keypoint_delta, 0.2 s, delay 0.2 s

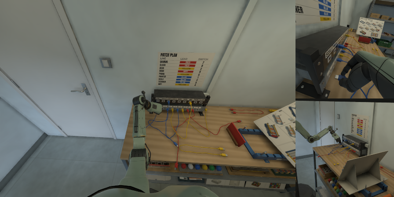R 74 678 614, 4 90 43, 99 2 -13, 2, tips 20 39 148, 25 67 150, 8 54 76, -14 52 67. Base. Head -43 41. Camera 782, 0 66 75, 100 0 0

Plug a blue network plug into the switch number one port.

R514527509509499503500498505t506524491i501477490m500500499r500501500 B500500500 E500500
